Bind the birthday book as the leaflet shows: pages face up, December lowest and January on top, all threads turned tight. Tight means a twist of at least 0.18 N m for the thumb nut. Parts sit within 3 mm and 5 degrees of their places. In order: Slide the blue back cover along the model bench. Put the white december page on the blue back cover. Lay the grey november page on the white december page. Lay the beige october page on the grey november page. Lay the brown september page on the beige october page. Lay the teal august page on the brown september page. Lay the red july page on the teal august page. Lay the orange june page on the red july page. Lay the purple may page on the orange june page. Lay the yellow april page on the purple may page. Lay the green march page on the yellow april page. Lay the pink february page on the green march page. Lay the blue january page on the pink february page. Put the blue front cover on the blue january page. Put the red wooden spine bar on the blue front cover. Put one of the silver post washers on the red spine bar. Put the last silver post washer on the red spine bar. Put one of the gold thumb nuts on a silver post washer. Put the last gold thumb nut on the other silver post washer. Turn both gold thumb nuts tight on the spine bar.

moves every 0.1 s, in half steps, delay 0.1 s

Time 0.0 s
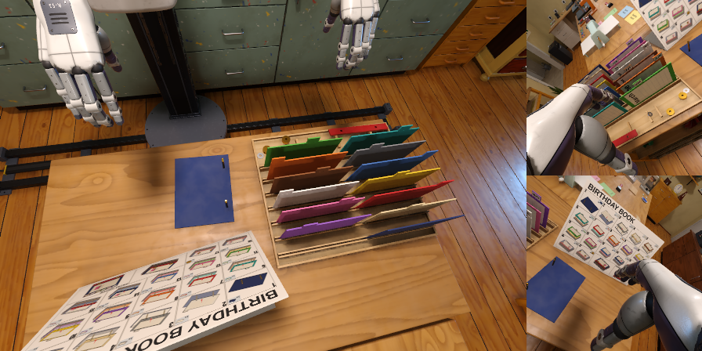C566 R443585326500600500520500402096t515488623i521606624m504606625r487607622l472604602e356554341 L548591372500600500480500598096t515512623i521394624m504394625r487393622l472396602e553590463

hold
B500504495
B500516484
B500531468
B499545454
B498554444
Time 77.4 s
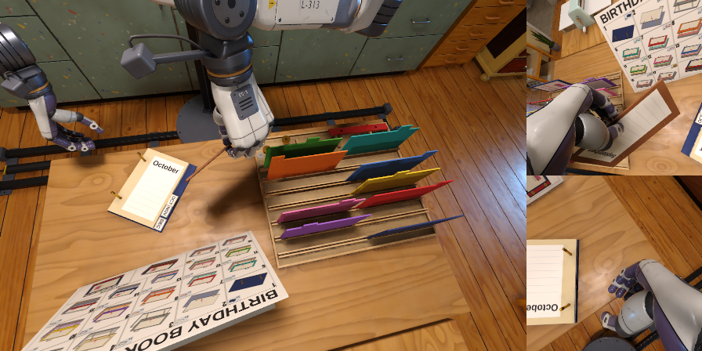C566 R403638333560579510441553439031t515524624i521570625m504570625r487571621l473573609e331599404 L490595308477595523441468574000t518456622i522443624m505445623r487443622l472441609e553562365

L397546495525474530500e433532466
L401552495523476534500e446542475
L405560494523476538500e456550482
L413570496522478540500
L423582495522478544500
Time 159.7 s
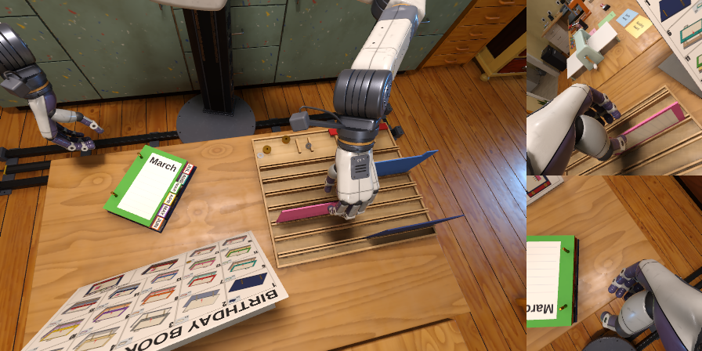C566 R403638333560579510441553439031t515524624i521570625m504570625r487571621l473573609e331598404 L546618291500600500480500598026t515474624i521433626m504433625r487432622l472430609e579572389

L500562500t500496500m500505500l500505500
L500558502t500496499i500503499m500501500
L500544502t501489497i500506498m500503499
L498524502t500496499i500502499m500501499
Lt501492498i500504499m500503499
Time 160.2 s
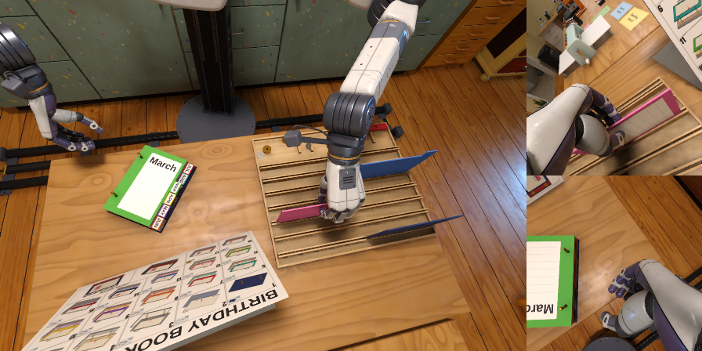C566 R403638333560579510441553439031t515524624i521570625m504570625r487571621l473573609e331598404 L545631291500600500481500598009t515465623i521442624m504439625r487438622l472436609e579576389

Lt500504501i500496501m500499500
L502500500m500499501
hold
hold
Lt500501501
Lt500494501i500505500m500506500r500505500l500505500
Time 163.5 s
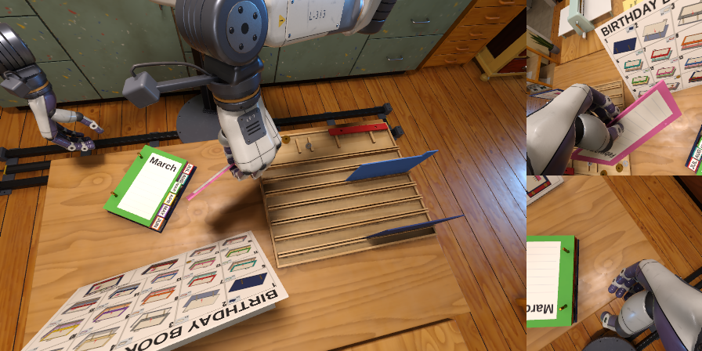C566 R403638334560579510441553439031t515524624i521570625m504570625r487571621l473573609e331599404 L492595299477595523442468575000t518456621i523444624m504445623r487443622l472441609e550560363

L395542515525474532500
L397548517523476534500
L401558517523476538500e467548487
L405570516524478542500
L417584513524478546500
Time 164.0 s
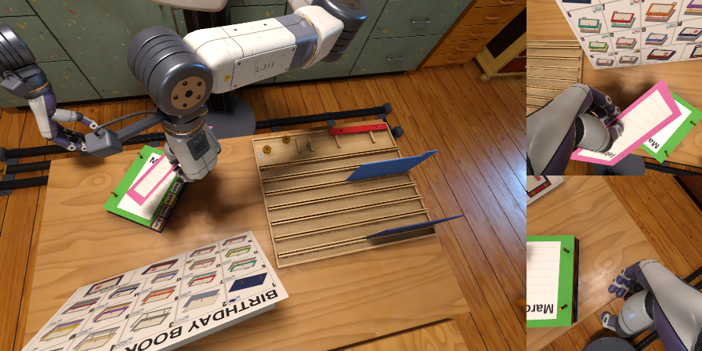C566 R403637333560579510441553439031t515524624i521570625m504570625r487571621l473573609e331599404 L464607304445576534442436550000t518456621i523444624m504445623r487443622l472441609e536569357

L429596512523480550500
L451600508521482552500
L468602507519484555500
L486588503517486551500
L494576503512488547500
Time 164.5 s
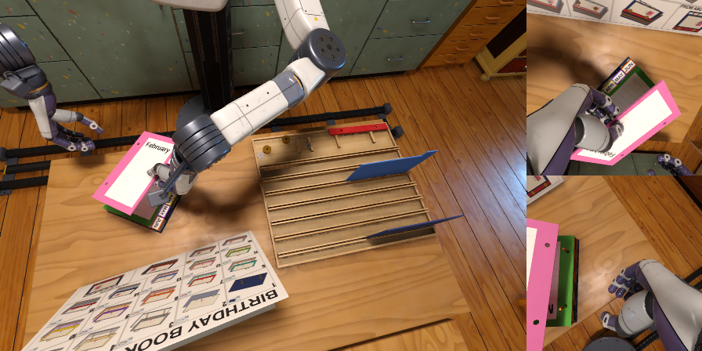C566 R403638333560579510441553439031t515524624i521570625m504570625r487571621l473573609e331599404 L448630306414537533471408528000t518456621i523443624m504445623r487443622l472441609e536592360

L500552500507492536500
L502534500506494524500e510532517
L502512500e507510507
L502504500
L500500500
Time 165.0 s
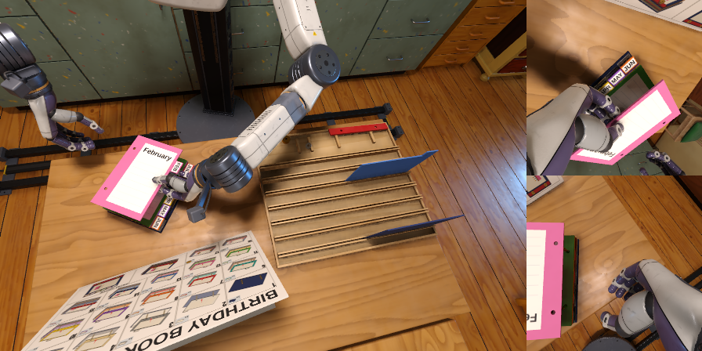C566 R403638333560579510441553439031t515524624i521570625m504570625r487571621l473573609e331599404 L448639306406515530491403521000t518456621i523443624m504445622r487443622l472441609e539605366

hold
hold
L498504500
L498508500500500496500
L498514500501502492500
L498518500501502490500
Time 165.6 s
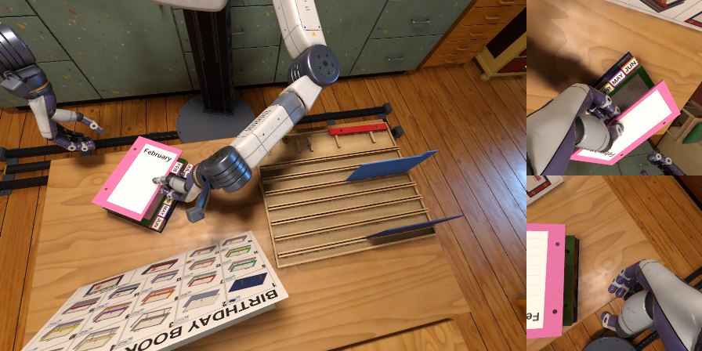C566 R403638333560579510441553439031t515524624i521570625m504570625r487571621l473573609e331599404 L447640306406517530489403521000t518456621i523443624m504445622r487443622l472441609e538606366

L498520500499500492500
L500520500500500496500
L500514500
L500510500
hold
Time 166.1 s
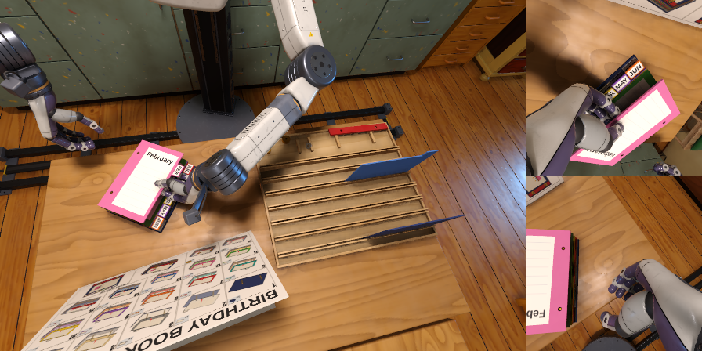C566 R403638333560579510441553439031t515524624i521570625m504570625r487571621l473573609e331599404 L447644306407521531485403521000t518456621i523443624m504446622r487443622l472441609e536606365

hold
hold
L500502500498500496500
L498504500497500492500
L498504500493500489500
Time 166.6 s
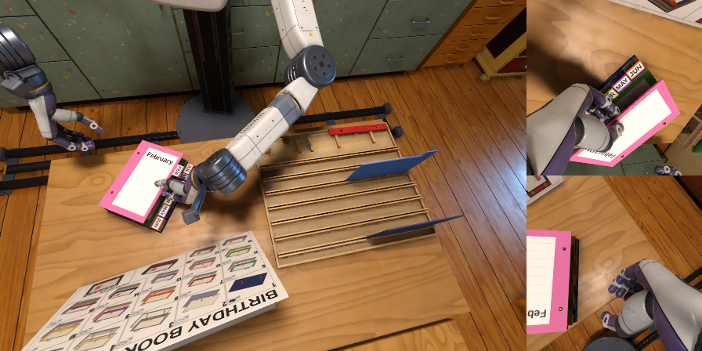C566 R403638334560579510441553439031t515524624i521570625m504570625r487571621l473573609e331599404 L447645306408523531483404522000t518456621i523443624m504446622r487443622l472441609e536606365

L498506502491500485500
L498506500493500487500
L498504500495500490500
hold
hold
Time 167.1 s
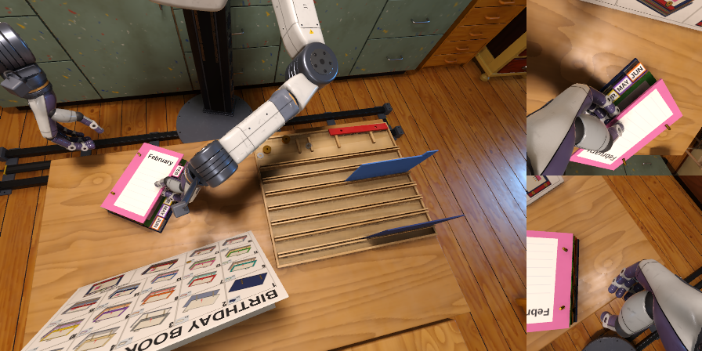C566 R403638334560579510441553439031t515524624i521570625m504570625r487571621l473573609e331599404 L447646306411534529473408528000t518456621i523443624m504446622r487443622l472441609e536603364

L500502500500500500500
Lt502480490i498511496m500508496
Lt501491496i499504498m500503498
Lt500501500i500499500m500499500r500499500l500499500
Lt500503500i501497500m500497500r500497500l500497500
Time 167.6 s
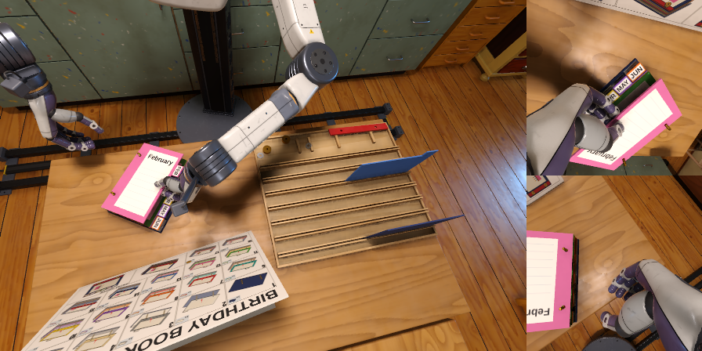C566 R403638334561579510441553439031t515524624i521570625m504570625r487571621l473573609e331599404 L447646306411535529473408528000t518457622i523443624m504446623r487443622l472441609e536603364

L500502500t500504500i501496500m500495500r500495500l500495500
Lt499513501i500490501m500488501r500490500l500491500
Lt498515502i499492501m500485502l500492500
Lt497511502i498496501m500484503
Lm501486503r500494500
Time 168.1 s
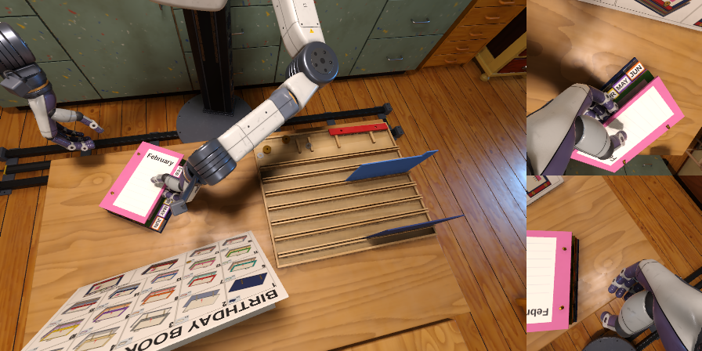C566 R403637334561579510441553439031t515524624i521570625m504570625r487571621l473573609e331599404 L446645306411535529473408528021t517471623i523433625m504438623r487435622l472431609e536603364

Li499500500m501487503
L504508498m500487503
L510508495m500487503r500496500
L515508493500500500500m500487503
L529504487500500496500r500497501
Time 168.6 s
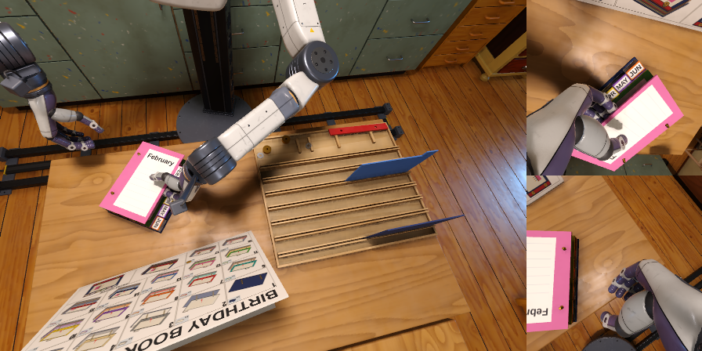C566 R403638334561579510441553439031t515524624i521570625m504570625r487571621l473573609e331599404 L447645306411535529473408528026t515474624i521432625m505433625r488432621l472430609e536602364

L543498482497502492500r500497501
L554480479495504484500m499489502r500499501
L557458481492506475500m499493501r500502500
L561426489489510467500m499506499e523428486
L568410498486512461500m500510498
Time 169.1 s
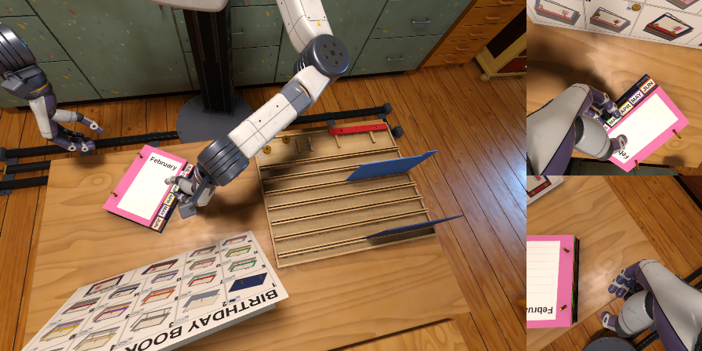C566 R403638333560579510441553439031t515524624i521570625m504570625r487571621l473573609e331599404 L459639302418548530461414533032t515474624i521433625m504421627r488430622l472430609e540597363

L581404507485514461500m500509498r500501500
L595410512485514461500m500505499
L612420514485516463500m500502500
L620432517485518465500
L622444519485518469500
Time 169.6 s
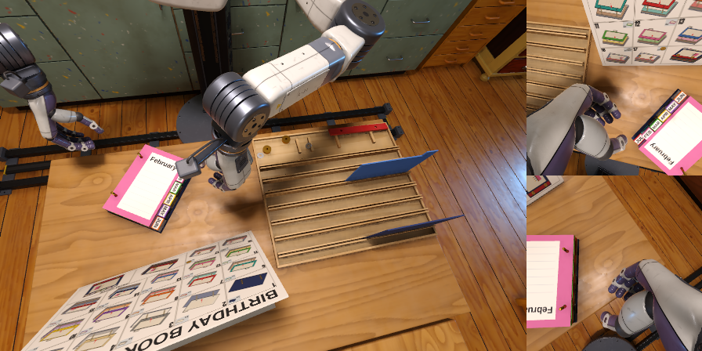C566 R403638333561579510441553439031t515524624i521570625m504570625r487571621l473573609e331599404 L483618305442576530441436549026t515474624i521433625m504432625r488432622l472430609e550579363

L626452519483518469500e570462546
L628462521483520471500e573464554
L630468521484522473500
L632474520484522477500
L630480521484522479500
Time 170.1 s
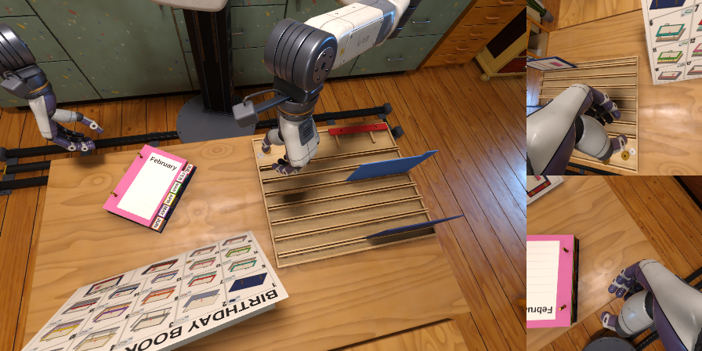C566 R403638333561579510441553439031t515524624i521570625m504570625r487571621l473573609e331599404 L517608310469592525438461568026t515474624i521433625m504432625r488432622l472430609e568570376

L633486522482524480500
L633490522482526481500
L634494522482526483500
L634498520483526485500
L634504520485528487500
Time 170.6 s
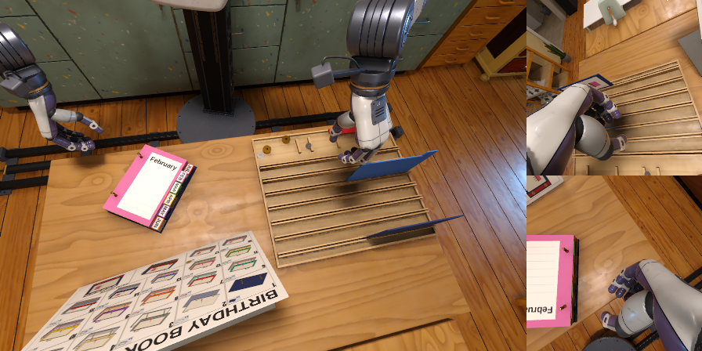C566 R403638333561579510441553439031t515524624i521570625m504570625r487571621l473573609e331599404 L552605315489598514450482584026t515474624i521433625m504432625r488432622l472430609e585570398

L634508520485530489500
L634516520485530491500
L630524521485530493500
L614536516488526495500
L589546512492520497500
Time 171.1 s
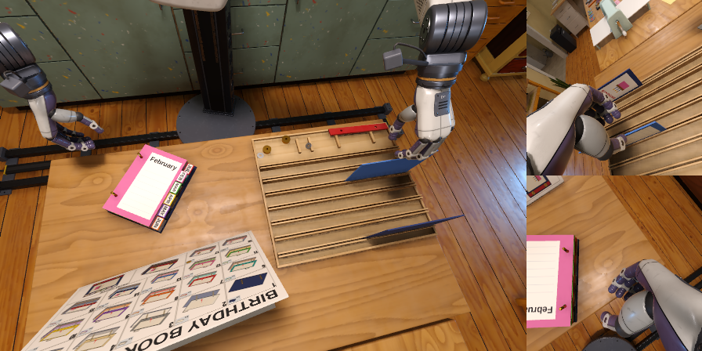C566 R403638334561579510441553439031t515524624i521570625m504570625r487571621l473573609e331599404 L586609320499600503473497596026t515474624i521433625m504432625r488432622l472430609e593570422

L555546507496512498500
L524536504498506500500
L506520499
L502508500
hold
